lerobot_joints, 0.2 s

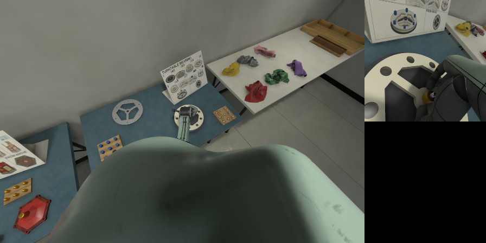R joints 34 6 92 -13 -66 26, 506 -315 801, -2 6 -100, 54 -84 -6, 24, tips 21 25 130, 22 83 131, 8 54 76, -14 52 67. Torso joints 717. Base. Camera 85 -29 1678, 41 -22 -89, -47 -88 0
{"j1.pos": 34.2, "j2.pos": 5.7, "j3.pos": 91.5, "j4.pos": -12.9, "j5.pos": -66.2, "j6.pos": 25.7, "grip.pos": 21, "thumb_x.pos": 21.3, "thumb_y.pos": 25.4, "thumb_z.pos": 130.2, "index_x.pos": 22.5, "index_y.pos": 82.9, "index_z.pos": 131.4, "middle_x.pos": 8.3, "middle_y.pos": 54.0, "middle_z.pos": 75.9, "ring_x.pos": -14.2, "ring_y.pos": 51.7, "ring_z.pos": 67.1, "t1.pos": 717.4, "forward.pos": 0.0, "left.pos": 0.0, "turn_left.pos": 0.0}

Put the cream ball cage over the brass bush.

{"j1.pos": 34.2, "j2.pos": 5.6, "j3.pos": 91.5, "j4.pos": -12.9, "j5.pos": -66.3, "j6.pos": 25.7, "grip.pos": 22, "thumb_x.pos": 21.2, "thumb_y.pos": 24.4, "thumb_z.pos": 130.1, "index_x.pos": 22.5, "index_y.pos": 83.8, "index_z.pos": 131.3, "middle_x.pos": 8.2, "middle_y.pos": 54.1, "middle_z.pos": 75.8, "ring_x.pos": -14.2, "ring_y.pos": 51.8, "ring_z.pos": 67.1, "t1.pos": 717.2, "forward.pos": -0.1, "left.pos": 0.0, "turn_left.pos": 0.0}
